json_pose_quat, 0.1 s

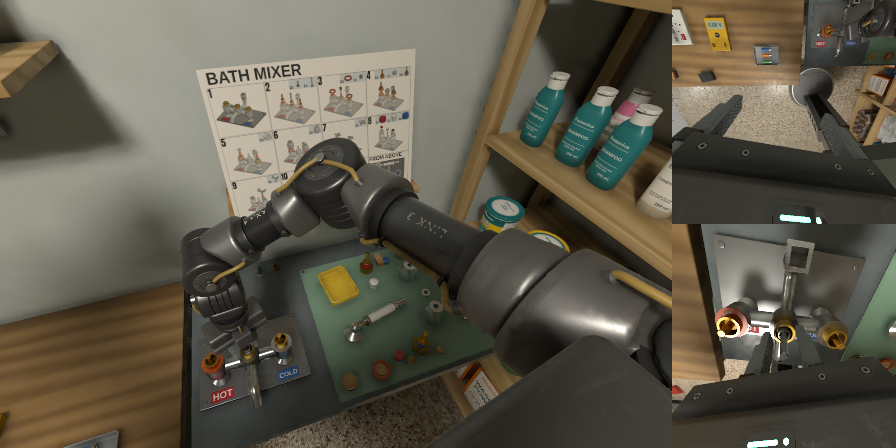R 489 -5 108, 0 0 -100, 20 -98 0, 32. L 400 271 531, 0 0 -100, -39 -92 0, 110. Base. Head -27 43. Camera 124 -37 766, 65 -33 -69, -46 -89 0
{"right": {"position": [0.489, -0.005, 0.108], "rotation": [0.002, 0.995, 0.102, 0.000], "gripper": 0.032}, "left": {"position": [0.400, 0.271, 0.531], "rotation": [0.001, 0.980, -0.200, 0.000], "gripper": 0.110}, "base": [0.000, 0.000, 0.000], "head": [-0.476, 0.757]}

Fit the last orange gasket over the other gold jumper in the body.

{"right": {"position": [0.468, -0.007, 0.107]}, "head": [-0.474, 0.758]}
